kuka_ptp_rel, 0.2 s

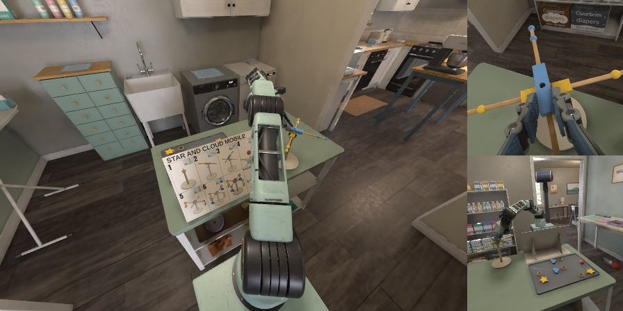R joints 31 61 5 37 -45 102 -65, 464 -452 1065, -58 -42 -70, -59 81 0, 21. Torso joints 361. Base. Head -27 44. Camera -7 98 1501, 64 -33 -70, -45 -89 0

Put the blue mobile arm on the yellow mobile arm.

PTP_REL {A1 0.01, A2 0.35, A3 -0.02, A4 -0.12, A5 0.03, A6 -0.19, A7 0.12}
GRIP(8.1)
